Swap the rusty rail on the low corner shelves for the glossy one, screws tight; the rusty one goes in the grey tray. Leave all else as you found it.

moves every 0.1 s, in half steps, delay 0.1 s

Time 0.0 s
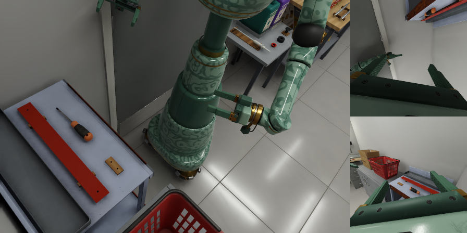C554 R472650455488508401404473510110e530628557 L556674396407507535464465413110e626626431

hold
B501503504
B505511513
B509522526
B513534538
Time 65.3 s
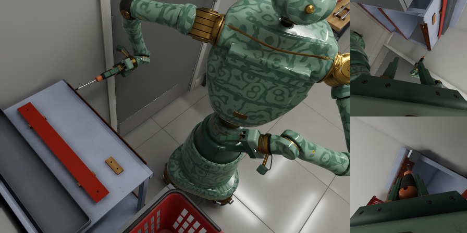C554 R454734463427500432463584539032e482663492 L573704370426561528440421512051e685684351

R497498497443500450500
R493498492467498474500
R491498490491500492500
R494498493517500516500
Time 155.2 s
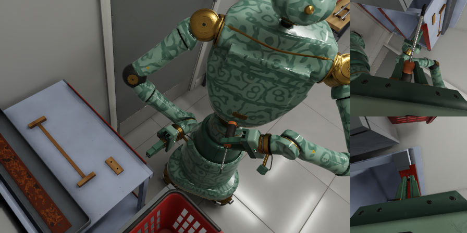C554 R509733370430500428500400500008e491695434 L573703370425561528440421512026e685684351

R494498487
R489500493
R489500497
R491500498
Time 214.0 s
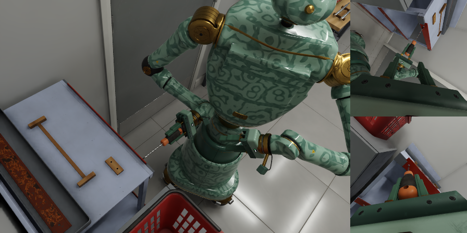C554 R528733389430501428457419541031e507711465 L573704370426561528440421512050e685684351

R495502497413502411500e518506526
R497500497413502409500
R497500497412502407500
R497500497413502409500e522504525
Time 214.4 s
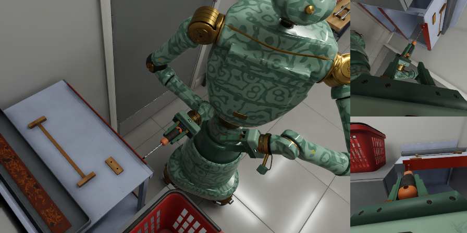C554 R527733389430500429429495570031e511713471 L573703370426561528440421512050e685685351

R497500497413502409500
R496500495413502411500
R496500495413502411500
R497500497411502412500e523502520
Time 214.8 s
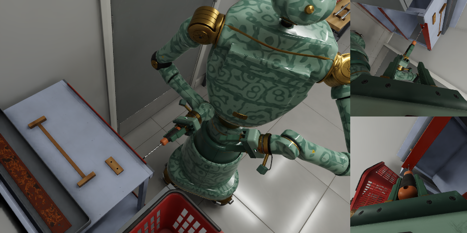C554 R527733389430500429453575546031e517714477 L573703371426561528440421512050e685684351

R497500497413502411500
R497500497411502410500
R495500497411502410500e522502518
R495500497411502412500
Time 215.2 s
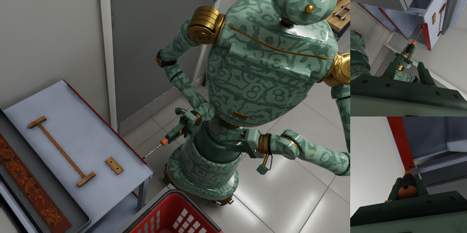C554 R528733389429500429513598488031e522714481 L573703370426561528440421512050e685684351

R495498497419502417500
R495498497446502445500
hold
hold
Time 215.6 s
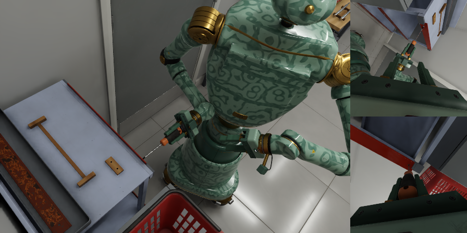C554 R527733389429501429553567448031e526714485 L573703370426561528440421512050e685684351

hold
R502500501
R506500507506500505500
R509500508535500533500
R506498505567498566500e480500487
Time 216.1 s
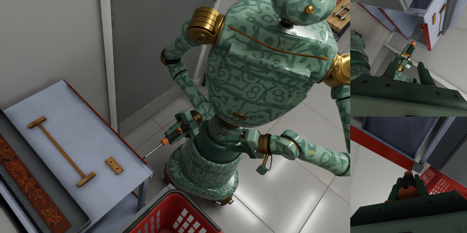C554 R528733389429501429551570450031e527714485 L573704370426561528440421512050e685684351

R502498501584498586500
R499500498587498589500
R500500500589500588500e474498476
R500500500586500587500
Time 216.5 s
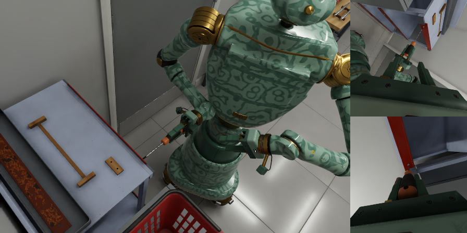C554 R529733390429501429497600504031e523714482 L573704370426561528440421512050e685685351

R500500500586498587500
R500500500586498585500
R500500500588498587500e474498474
R500500500586498587500
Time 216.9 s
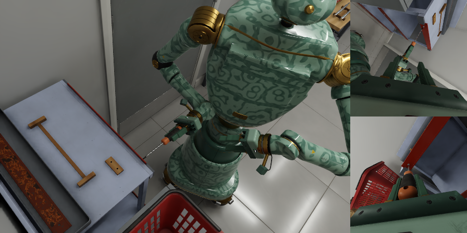C554 R529733390430500429442558557031e518714478 L573704370426561528440421512050e685684351

R498498501586498587500
R498498501589500588500
R501498502586500587500e476496469
R501500502586498587500
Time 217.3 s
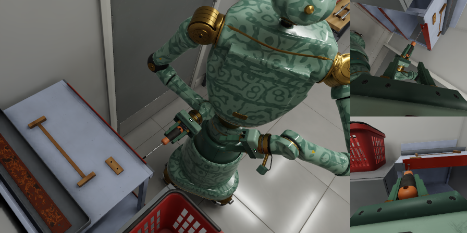C554 R528733390430501429432473568031e513713473 L573704370426561528440421512050e685684351

R500498500586498587500
R500498500588498587500
R500498500586498585500
R498498501586498587500
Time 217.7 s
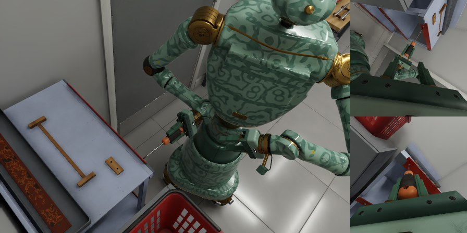C554 R528733390430501428471408527031e508712466 L573704370426561528440421512050e685684351

R498498501586500587500e483494465
R500498500586500585500
R499498498571500571500
R497498497553500553500
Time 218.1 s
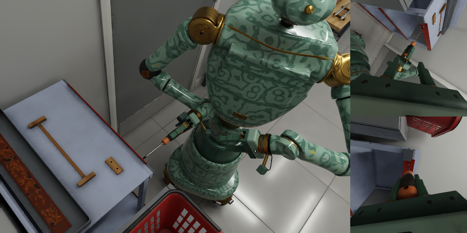C554 R528733390430501429531411467031e505711460 L573704370426561528440421512050e685684351

R492498494529500529500
R491500490509500508500
R494500493482500482500
R494500495459500460500
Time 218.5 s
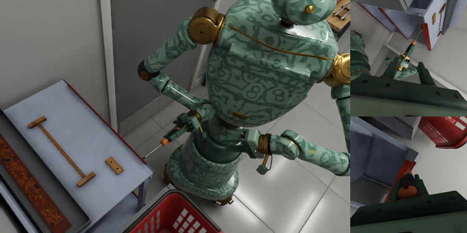C554 R527733389429502429545424454031e503710457 L573704370426561528440421512050e685684351

R494500495438500437500
R496500495420502421500
R496500495414502413500e514506525
R494500495411502410500
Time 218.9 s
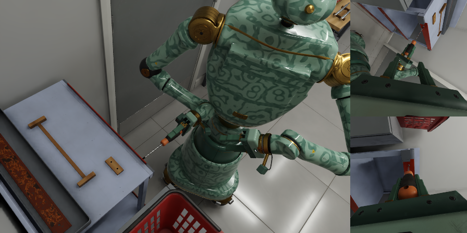C554 R527733389430501428503400496031e505711461 L573703371426561528440421512050e685684351

R494500495411502410500
R494502495411502410500
R496502495411504410500e521508527
R496500495413504409500
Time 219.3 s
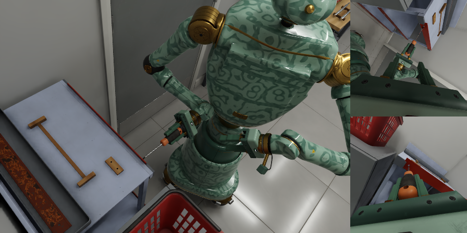C554 R527733389431500428446434552031e508712467 L573703371426561528440421512050e685684351

R496500495413502409500
R494500495413500409500
R494500495411502410500e519504523
R496500495413502409500 L499500498
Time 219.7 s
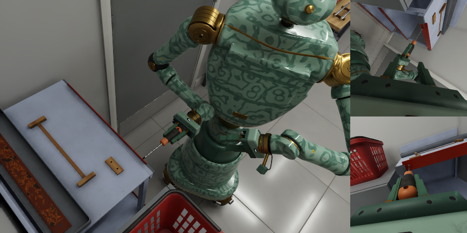C554 R527733389430499429430517569031e513713473 L573703371426561528440421512050e685684351

R496500495413502409500
R496500495411500410500
R494500495411500410500e523502520
R494500495411502410500
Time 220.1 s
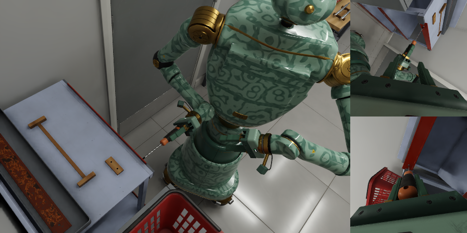C554 R527733389429500429466588533031e519714478 L573703371426561528440421512050e685684351

R494498495413502411500
R494498495411502410500e522500517
R494500495411502412500
R494500495417502418500
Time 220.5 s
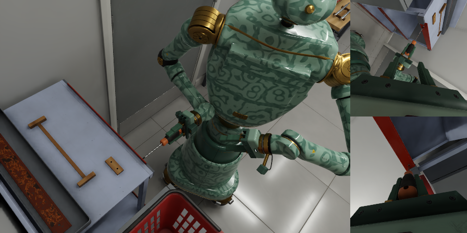C554 R527733389429501430527592473031e524714483 L573703370426561528440421512050e685684351

R494500495446500445500
R494498495479500477500
hold
hold
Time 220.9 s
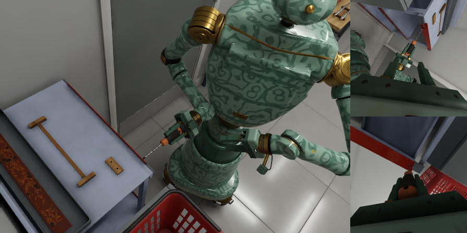C554 R527733389429501430553567448031e527714485 L573703370426561528440421512050e685684351

R501500502
R506500507506500505500
R509500508535500533500e491500497
R506500505567498566500e480500487
R500498500583498584500
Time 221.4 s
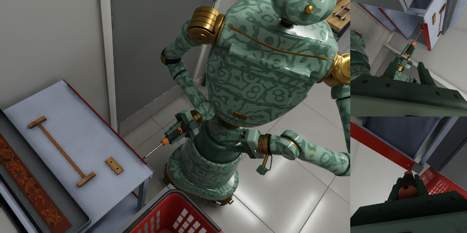C554 R528733389429501430546577455031e527714485 L573704370426561528440421512050e685684351

R500498500586498587500
R500500500586498587500e475500478
R500500500586498587500
R500500500586500587500
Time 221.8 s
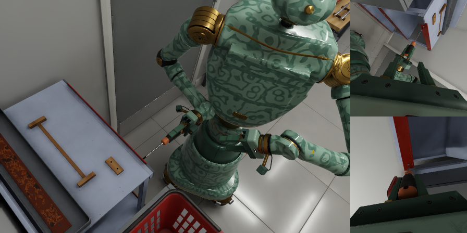C554 R528733390429501429489599513031e522714482 L573704370426561528440421512050e685684351

R500500500586500587500e476498474
R500498500586498587500
R500498500586498587500
R500500500586498587500
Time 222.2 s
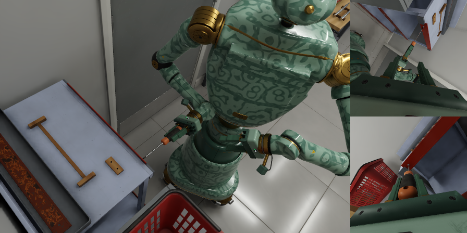C554 R528733390430500429438549562031e517714477 L573703370426561528440421512050e685684351

R500500500586498587500e473496472
R500498500588498587500
R498498501586500587500
R499498502586498587500
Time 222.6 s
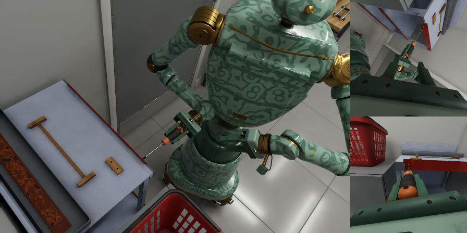C554 R528733390430501428434462565031e512713471 L573704370426561528440421512050e685684351

R501498502588498587500e478494467
R500498500588498587500
R499498498586498587500
R500498500587498589500
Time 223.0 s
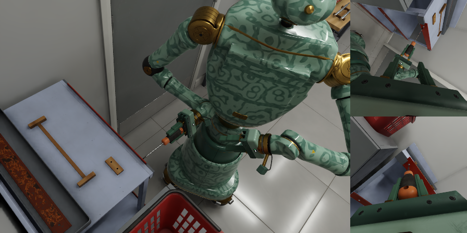C554 R528733390430502428478404519031e507712465 L573704370426561528440421512050e685684351

R500498500584500586500
R498498499571500571500
R496498495553500553500
R492498494529500529500
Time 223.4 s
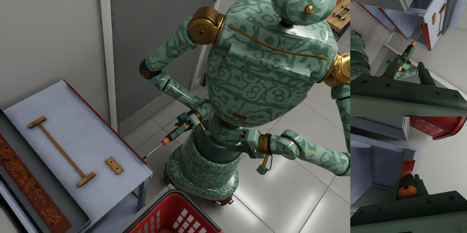C554 R528733390430502429536414463031e505711459 L573704370426561528440421512050e685684351

R491500492507500508500
R494500493482500482500
R494500495461500459500
R494500495438500437500e505502515
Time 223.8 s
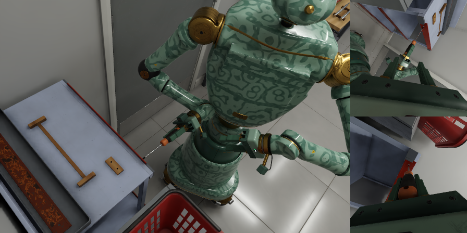C554 R527733389430501429543421456031e504710458 L573703370426561528440421512050e685684351

R494500495420502421500
R496500495414502413500
R496500495413502411500
R494500495411504410500
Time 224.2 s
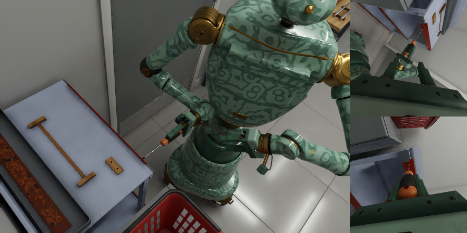C554 R527733389431501428494400504031e506711463 L573703370426561528440421512050e685684351

R494500495411504410500e518506526
R494502495411502410500
R494502495411502410500
R494500495413502409500
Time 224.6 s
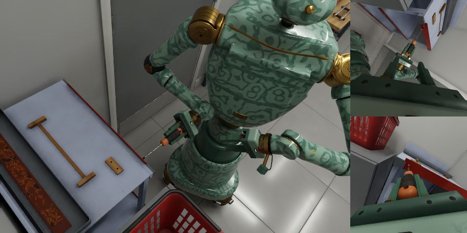C554 R527733389430500428441443557031e510712469 L573703370426561528440421512050e685684351

R496500495415502408500e523506522
R496500493413502409500
R496502493413502409500
R496500495413500409500
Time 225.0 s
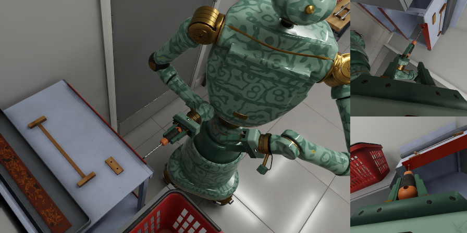C554 R527733389430499429432528567031e515714475 L573703370426561528440421512050e685684351

R494500495413500411500e520502519
R494500495410502408500
R496500495411502410500
R494500495411502410500e522500518
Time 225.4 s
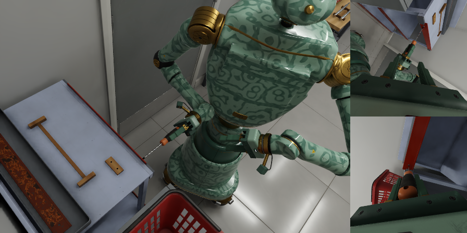C554 R527733389429500429473592527031e520714480 L573703370426561528440421512050e685684351

R494498495411500410500
R494498495411500410500
R494498495417502416500
R494498495446502445500
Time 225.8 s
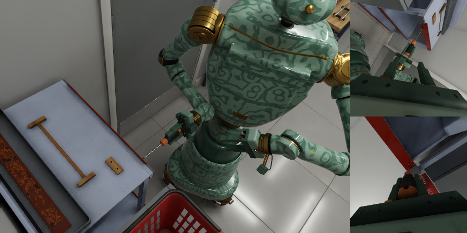C554 R527733389429500429534588466031e525714484 L573703370426561528440421512050e685684351

hold
R494500495
hold
R495500497
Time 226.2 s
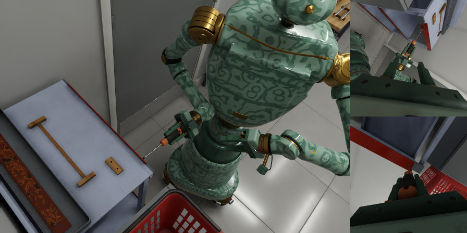C554 R527733388429501430553567448031e528714486 L573703370426561528440421512050e685684351

R501500502499500498500e494500500
R506500507505500503500
R509500508535500533500
R506500507567498566500
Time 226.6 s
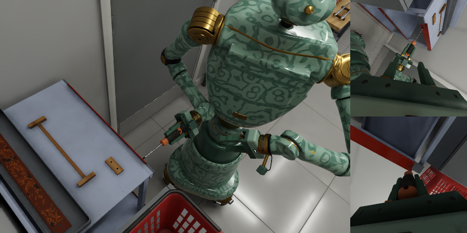C554 R528733389429501430551570450031e527714485 L573704370426561528440421512050e685684351

R502498501583498584500e476500482
R499500498586498587500
R499500498586498587500
R500500500587498589500e475498478
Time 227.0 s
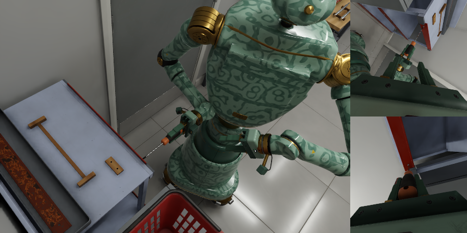C554 R528733389429501429497600504031e524714483 L573704370426561528440421512050e685684351

R501500502586500587500
R500500500586500587500
R500500500588498585500e474498474
R500498500588498585500
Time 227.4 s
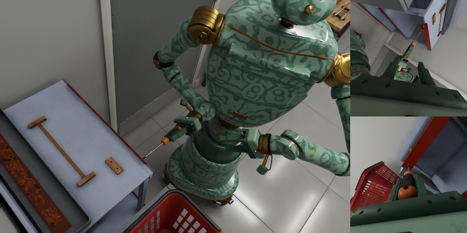C554 R528733389429500429443558558031e519714479 L573704370426561528440421512050e685684351

R498498501586498587500
R498498501586498587500
R500500500586498587500e474496470
R501498502589498588500
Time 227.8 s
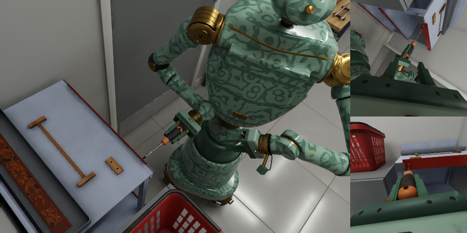C554 R528733390430501429431474568031e514713474 L573704370426561528440421512050e685684351

R500498500587498589500
R500498500586500587500
R500500500586500587500
R501498502588498587500e480492466
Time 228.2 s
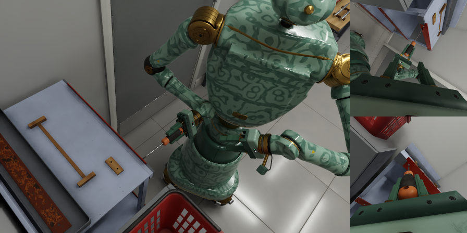C554 R528733390430501429472408527031e509712468 L573703370426561528440421512050e685684351

R500498500588498585500
R498498501585500583500
R498498499571500571500
R497498497554498555500
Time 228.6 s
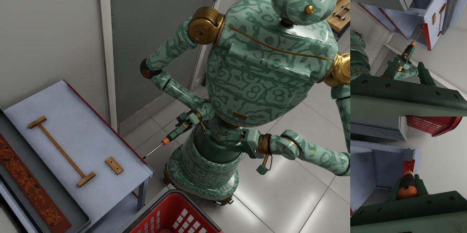C554 R528733390430502429531411467031e506711461 L573704370426561528440421512050e685684351

R491500490529500529500
R486500487506500507500
R491500490476500476500
R491500492450502450500
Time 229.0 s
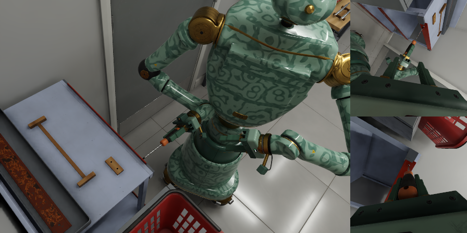C554 R527733389430501429545423454031e504710458 L573703371426561528440421512050e685684351

R491500492429502429500
R491500492417502418500e508504521
R491500492411502412500
R491500492411502410500
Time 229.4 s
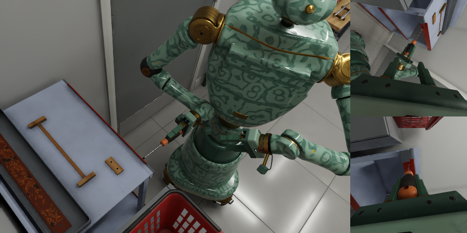C554 R527733389430501428497400501031e506711462 L573703371426561528440421512050e685684351

R491500492411502410500
R491500492413504409500
R491500492413504409500e519506523
R491502492410502408500
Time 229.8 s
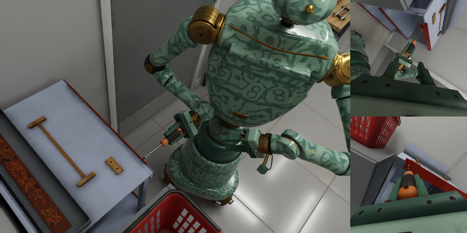C554 R527733388430500428443439555031e509712469 L573703371426561528440421512050e685684351

R491502492411502410500
R491500492418502414500
R491500492448502444500
hold
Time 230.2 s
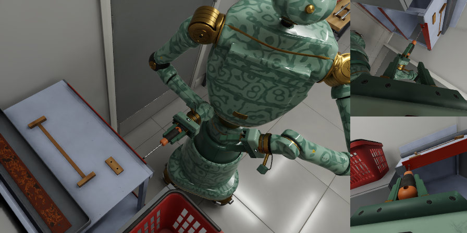C554 R527733388430500429430519569031e514713474 L573703371426561528440421512050e685684351

hold
hold
R491500490481500477500
R491498490457502452500e506500505
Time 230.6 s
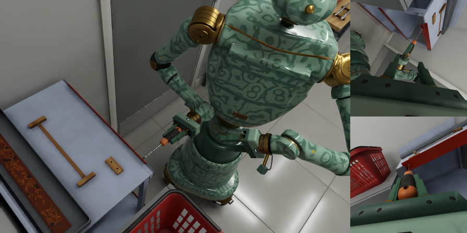C554 R527733388430499429431526568031e515714475 L573703371426561528440421512050e685684351

R491498490434502432500e513502509
R491498490420502419500e519504515
R491498490413502411500e525504520
R491498490411502410500e525502520
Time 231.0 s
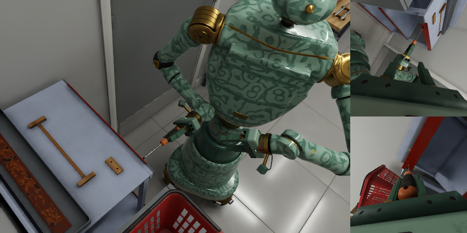C554 R527733388429500430459581541031e519714478 L573703371426561528440421512050e685684351

R491498490411502410500e524502518
R491498490417502416500e521502515
R491498490444502444500
R491498490476502476500
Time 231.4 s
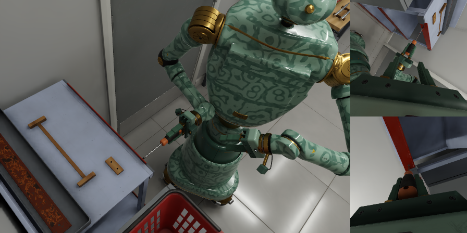C554 R527732388429502430515598487031e524714483 L573703371426561528440421512050e685684351

hold
hold
R491500490494500493500
R489500493486500487500
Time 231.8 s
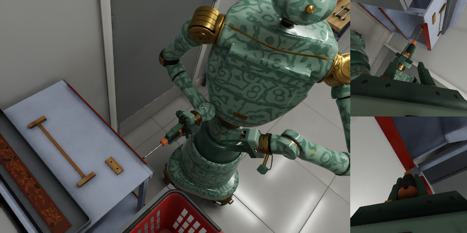C554 R527732388428502430520597483031e525715483 L573703371426561528440421512050e685684351

R489500493458500458500
R491498490429502429500
R491498490412504413500e518500511
R489498493414504415500
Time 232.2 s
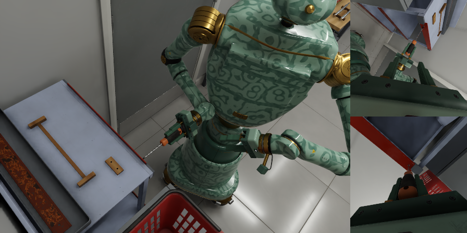C554 R527732388429503430548574454031e528714485 L573703371426561528440421512050e685684351

R489498493441502442500
hold
hold
hold
